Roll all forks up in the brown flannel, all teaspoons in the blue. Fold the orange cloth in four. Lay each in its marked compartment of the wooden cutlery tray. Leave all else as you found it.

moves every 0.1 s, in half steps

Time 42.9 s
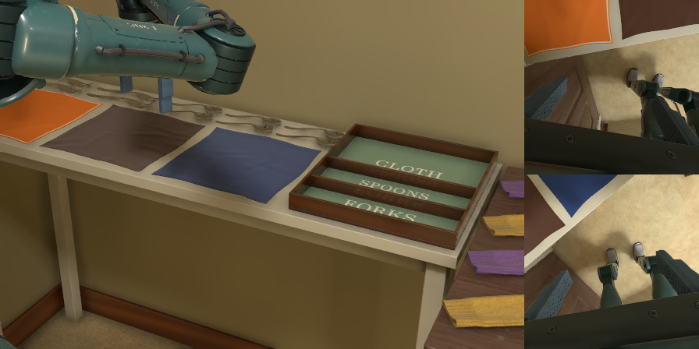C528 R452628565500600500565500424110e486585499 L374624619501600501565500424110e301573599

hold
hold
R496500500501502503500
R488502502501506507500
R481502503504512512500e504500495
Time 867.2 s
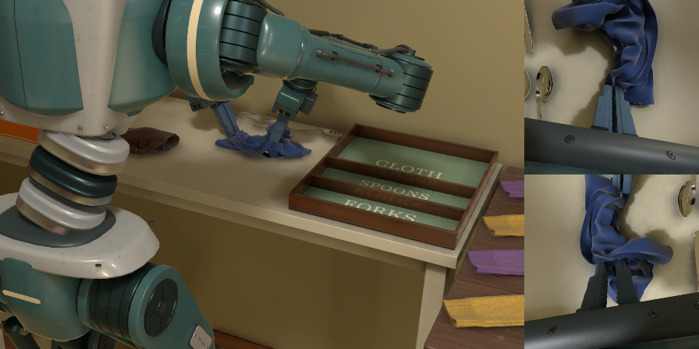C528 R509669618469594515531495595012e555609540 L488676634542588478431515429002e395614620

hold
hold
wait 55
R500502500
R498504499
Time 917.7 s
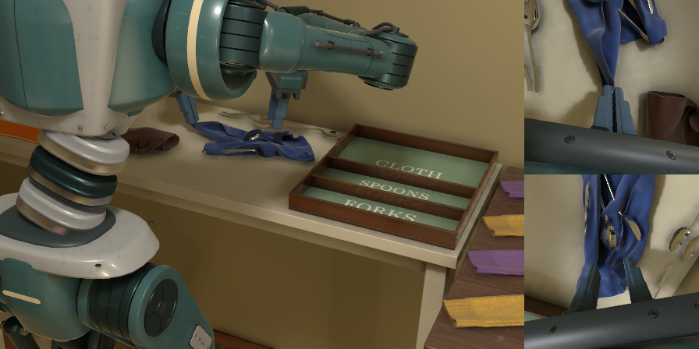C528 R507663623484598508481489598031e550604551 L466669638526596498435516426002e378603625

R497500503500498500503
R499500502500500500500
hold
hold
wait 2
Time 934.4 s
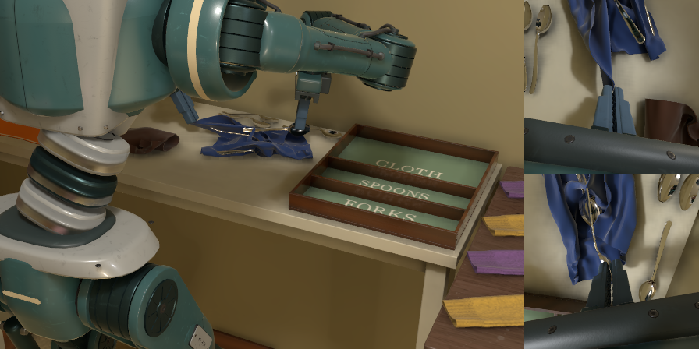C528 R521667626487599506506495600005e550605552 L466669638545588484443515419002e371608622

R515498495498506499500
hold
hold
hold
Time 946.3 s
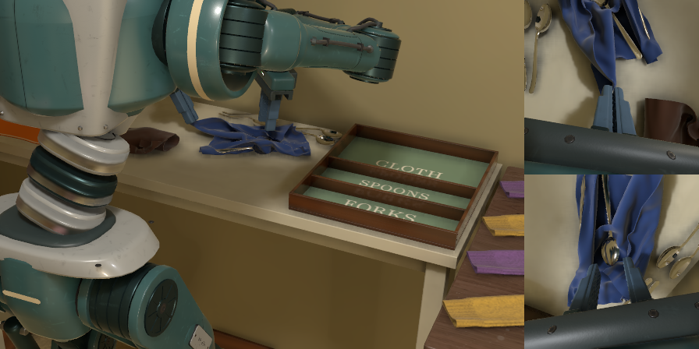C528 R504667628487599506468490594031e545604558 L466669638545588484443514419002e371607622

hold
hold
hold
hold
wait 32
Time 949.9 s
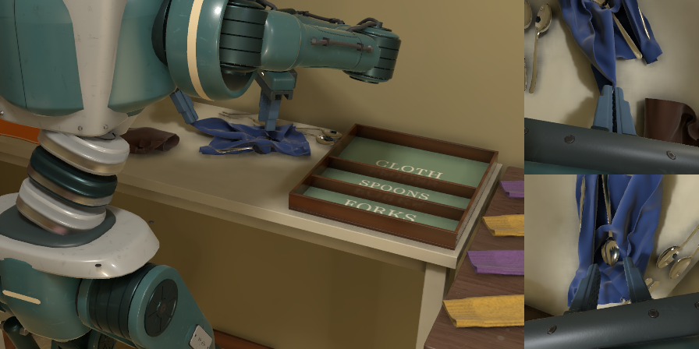C528 R504667628487599506468490594031e545604558 L466669638545588484443514419002e371607622

hold
hold
hold
hold
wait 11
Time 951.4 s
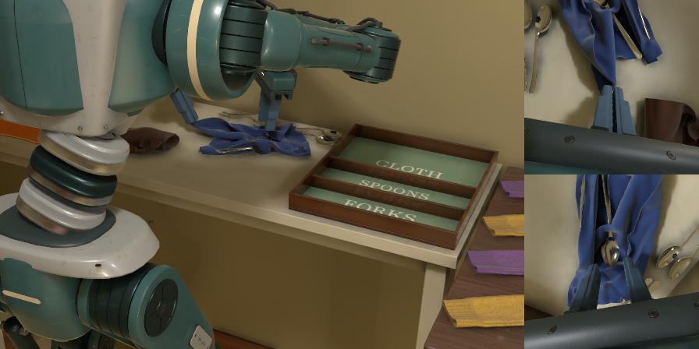C528 R504667628487599506468490594031e545604558 L466669638545588484443514419002e371607622

R498502499504500500500
R497504497513500501496
R495508491521498502500
R493510491527498502495
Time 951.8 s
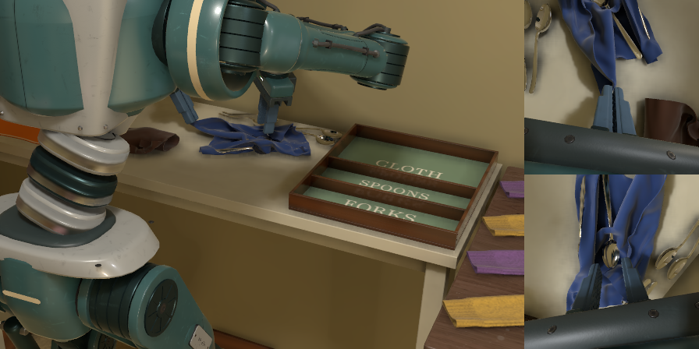C528 R503668627486597518468479592024e548605554 L466669638545588484443515419002e371607622

R491510490531498504500
R490508492529498503500
R492508493523498501500
R493506495517498501500
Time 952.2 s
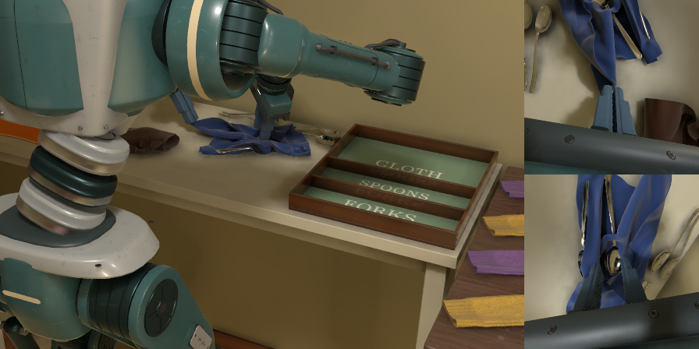C528 R501670625485592536467461586024e553608545 L466669638545588484443514419002e371607622

hold
R500500500502500501497
hold
hold
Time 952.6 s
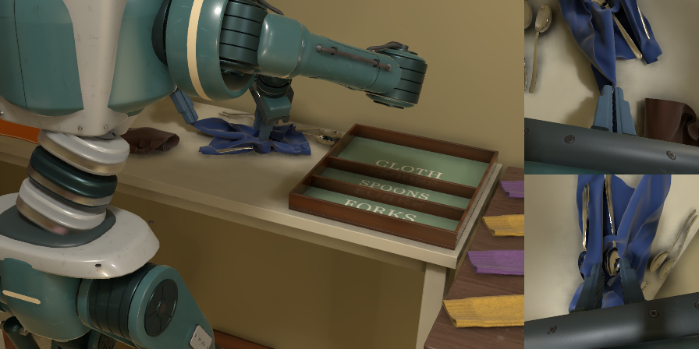C528 R501670625484591538467458585021e553609543 L466669638545588484443514419002e371607622

hold
hold
hold
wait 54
R499502497500506500497
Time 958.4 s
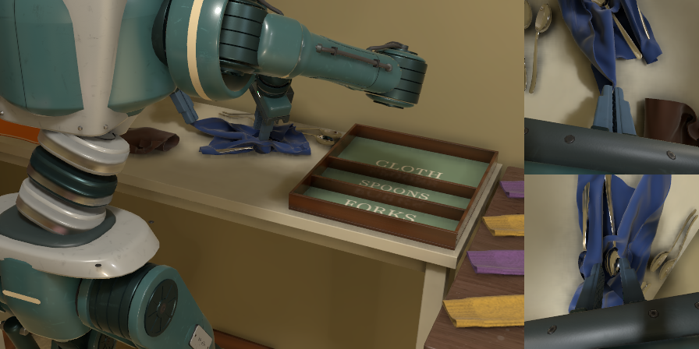C528 R501670625484591538467459585021e553609543 L466669638545588484443514419002e371607622

R499502497500512500495
R497504497501518498500
R497504497501522498500
R497506497500518500500
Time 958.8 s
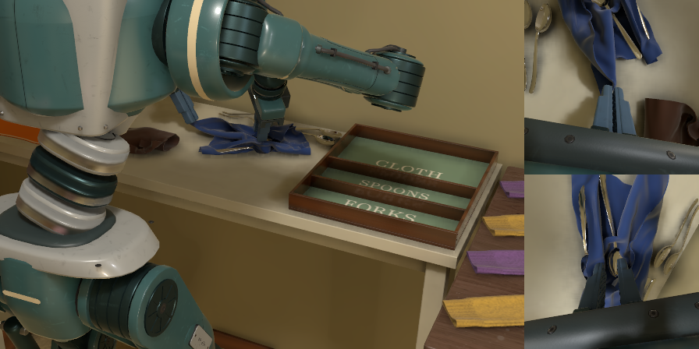C528 R501671624490591540478459588016e552611544 L466669638545588484443514419002e371607622

R496508498500510500500
R497510501500504500500
R498512504499502497497
R498514506
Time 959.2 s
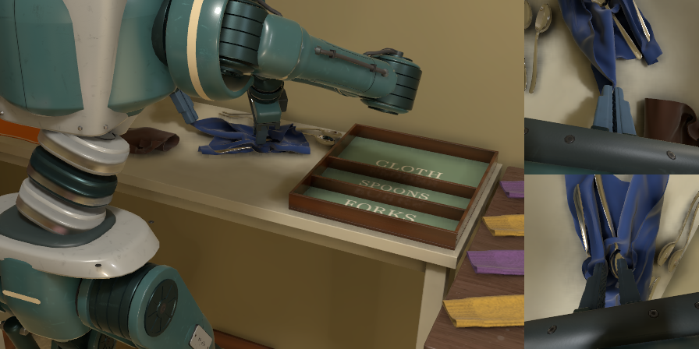C528 R500672624492591541482459589016e551612544 L466669638545588484443515419002e371607622

R499514508500500500500
R500514506
R498512504
R500508500
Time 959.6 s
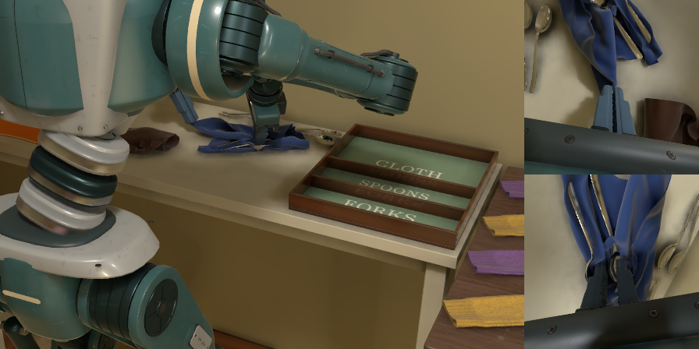C528 R500674626493591541482459589013e550613545 L466669638545588484443515419002e371607622

hold
hold
hold
R499506497500500500496
hold
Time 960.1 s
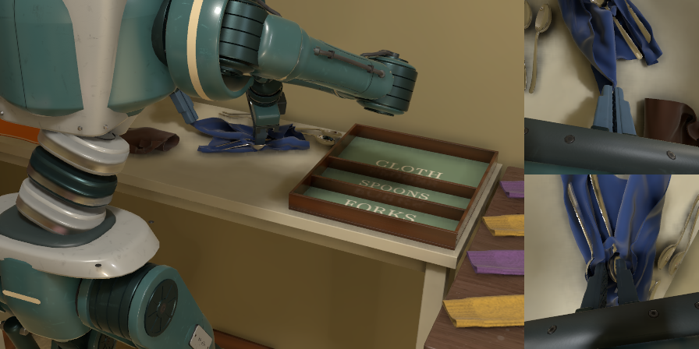C528 R500674626493591541482458589009e550613545 L466669638545588484443515419002e371608622

R500502500498500499497
hold
R501500503500500500497
hold
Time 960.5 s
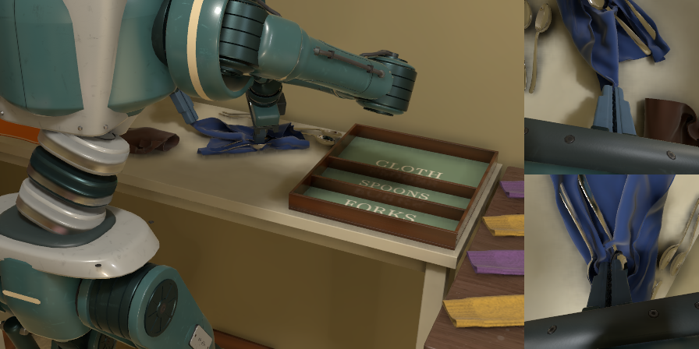C528 R500675626493591540482459590003e550613546 L466669638545588484443514419002e371608622

R500500500
R500500500500500500504
hold
hold
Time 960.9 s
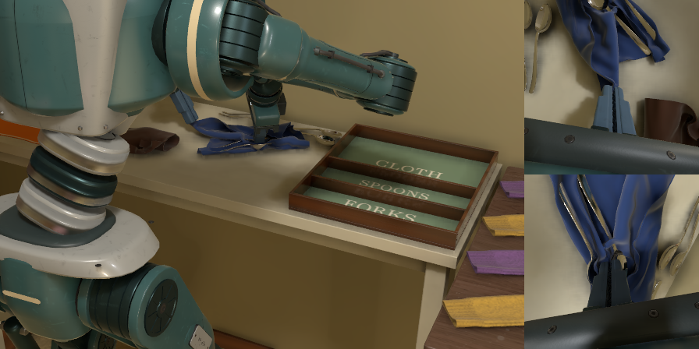C528 R500675626493591540482459590002e550613545 L466669638545588484443515419002e371607622

R503496499
R503492497499502502500
R505486498501504503500
R507484499501506503500
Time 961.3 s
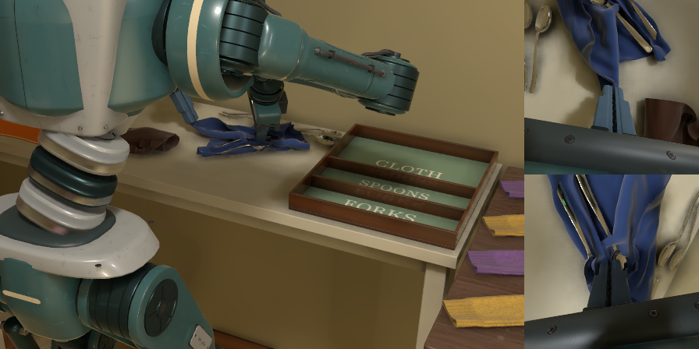C528 R501673626493591540484459590002e551612545 L466669638545588484443514419002e371607622

R508486497499506502500
R503490497499504502500
R503494499
hold
